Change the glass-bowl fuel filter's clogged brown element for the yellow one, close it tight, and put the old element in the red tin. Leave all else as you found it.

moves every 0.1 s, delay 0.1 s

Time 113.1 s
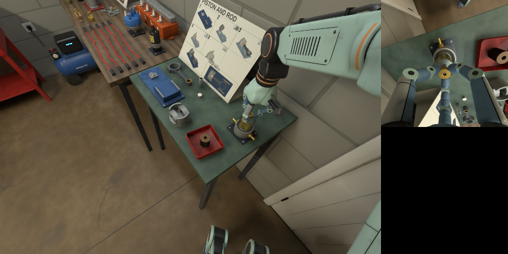C556 R552617342500600500409500541019t500482645i516507646m486510645e553519262

R500499500500556500500
R500499500500555500500
R500499500500555500500
R500499500500556500500
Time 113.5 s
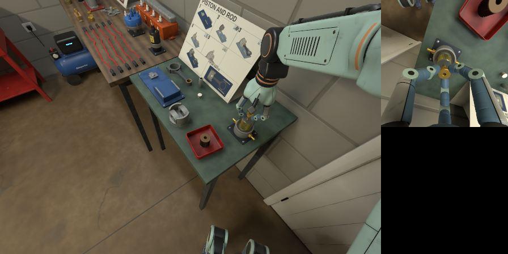C556 R552617342500600500469500595019t500482645i516508646m485509646e553519263

R500499500501555500500
R500499500501555500500
R500499500500555501500
R500499500500556501500
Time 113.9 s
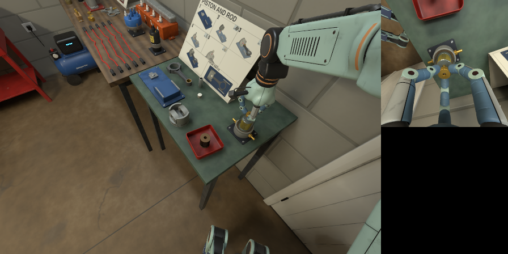C556 R548619344500600500549500587019t500482645i516508646m485509646e550521264

R500499500500556500500
R500499500500556500500
R500499500500555500500
R500499500500554500500i474490483m522483484
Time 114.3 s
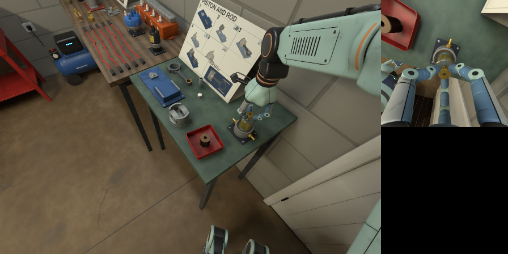C556 R552618342500600500598500521019t500482645i515508646m485509646e553519263

R500499500500554500500
R500499500500555500500
R500499500500555500500
R500499500500555500500
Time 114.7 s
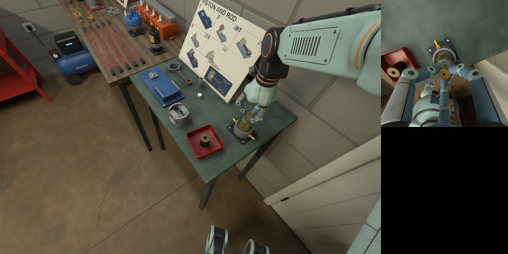C556 R552618342500600500582500443019t500482645i514509646m484508646e553519263

R500499500500551500500
R500499500500533500500i476487484
hold
hold
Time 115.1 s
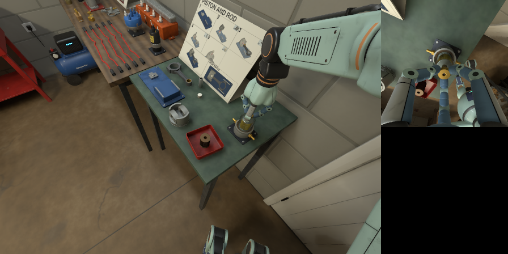C556 R548620344500600500545500411019t500482645i514510645m484508646e550521264

hold
hold
Ri477486484m524485483
R499498500
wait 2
Rt500514493i482489489m519488488
Rt500505498i494496497m507496497
Rt500499500i501500500m499500500
Rt500497500i502502500m497501500
hold
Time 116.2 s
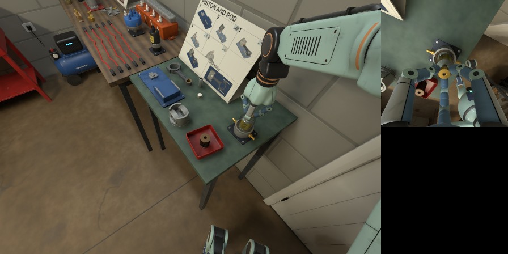C556 R548619344500600500545500411023t500481646i516510646m483510646e550521264

Ri501501499
hold
hold
R500500500500497500500
R500500500500478499500i501500500m499501500
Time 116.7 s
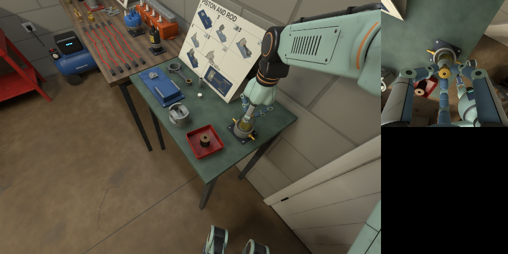C556 R548619344500600500546500411026t500479645i517512645m481510646e550521264

R500500500500456499500t500499501i502500501
R500501500500447500500t500498501i503500501m498502501
R501501500500446500500t500498501
R501500500500445500500
